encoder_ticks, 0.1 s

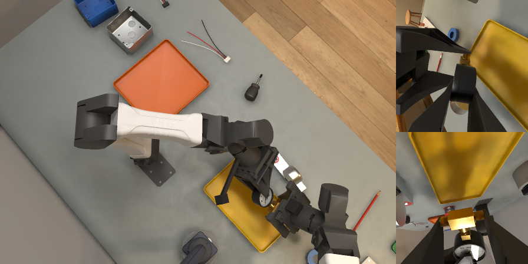R joints 40 -13 127 42 48 -51, 213 -55 902, -21 71 -68, -97 -21 7, 59. L joints 43 -19 134 21 62 72, 207 1 945, 12 -76 -64, -24 61 -76, 27. Camera 40 53 1970, 15 16 -98, 74 -68 0
2504,1904,3489,2530,2591,1465,59,2540,1834,3576,2290,2752,2867,27

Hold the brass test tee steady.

2504,1904,3489,2530,2594,1465,49,2559,1855,3530,2310,2760,2637,17
